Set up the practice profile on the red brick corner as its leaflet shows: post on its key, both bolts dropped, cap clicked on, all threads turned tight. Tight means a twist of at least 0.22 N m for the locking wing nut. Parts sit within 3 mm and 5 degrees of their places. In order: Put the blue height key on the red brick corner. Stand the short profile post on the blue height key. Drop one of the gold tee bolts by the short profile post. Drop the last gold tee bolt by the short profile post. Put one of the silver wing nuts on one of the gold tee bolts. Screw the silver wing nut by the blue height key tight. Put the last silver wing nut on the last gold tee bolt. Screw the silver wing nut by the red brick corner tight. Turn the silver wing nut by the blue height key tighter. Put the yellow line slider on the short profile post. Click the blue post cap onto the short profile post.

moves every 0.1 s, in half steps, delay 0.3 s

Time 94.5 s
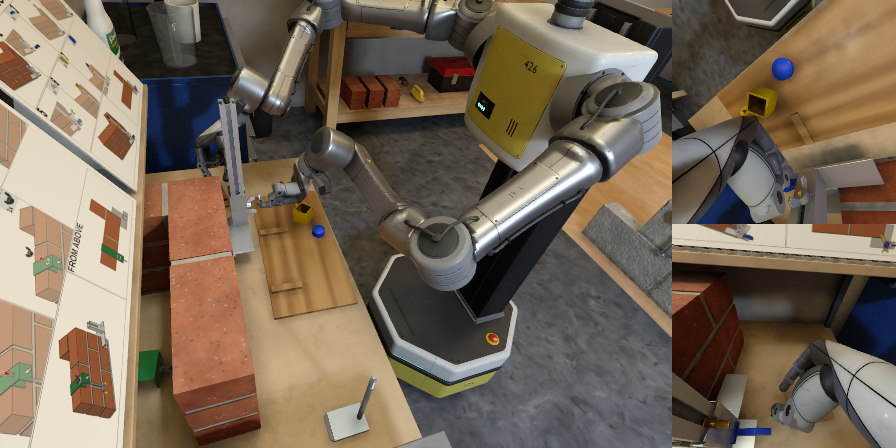C545 R444654443517589457402519500010t516532634i516570635m507547580r489544571e505574537 L473661429411541479474418450000t523452586i519449634m506453581r489457571e560619359

R586540522538452529500 L521458423465478459500e464438516
R584540520538452529500t500499500 L512474457479486476500i500498501
R572534517531460524500 L506490485
R543518510518478514500
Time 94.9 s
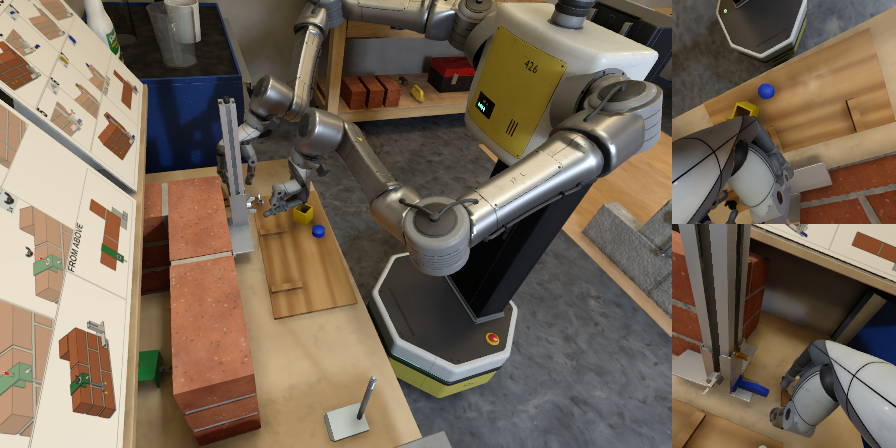C545 R458662449507598484404503473017t515527634i517575635m507547580r489544571e506575542 L478654412428555457457417465000t522452587i519451634m506453581r489457571e553606360

R515506503507492502500
hold
R502498499
R502508499500498500500 L502498499
